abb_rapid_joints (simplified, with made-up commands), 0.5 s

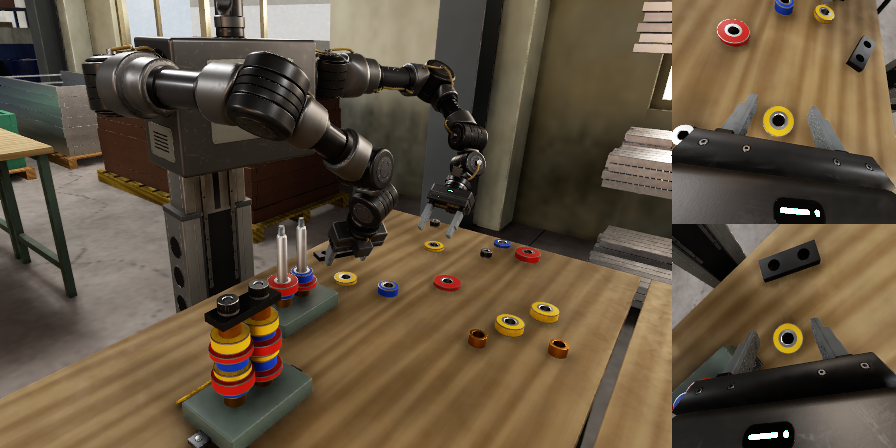R joints 94 -9 -125 90 -34 34 -143, 344 88 60, -54 21 -82, 36 93 0, 72. L joints 80 83 -116 108 -31 30 -145, 371 385 58, 11 -74 -66, -99 -15 0, 70. Torso joints 758. Base. Camera 1010 -574 518, -67 64 -37, 68 73 2
T_ROB_R: MoveAbsJ [94.3,-8.6,-124.5,89.7,-34.5,34.3,-143.3], v10, fine, tool0;
T_ROB_R: g_MoveTo 71.6;
T_ROB_L: MoveAbsJ [80.3,82.9,-115.6,108.2,-30.6,29.9,-144.8], v10, fine, tool0;
T_ROB_L: g_MoveTo 70.1;
Set_torso [757.7];
Set_base [0.0,0.0,0.0];

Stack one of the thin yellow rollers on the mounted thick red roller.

T_ROB_R: MoveAbsJ [93.2,-9.0,-125.4,88.7,-34.1,33.7,-144.0], v30, fine, tool0;
T_ROB_L: MoveAbsJ [79.0,82.3,-116.1,106.5,-29.4,30.4,-145.7], v30, fine, tool0;
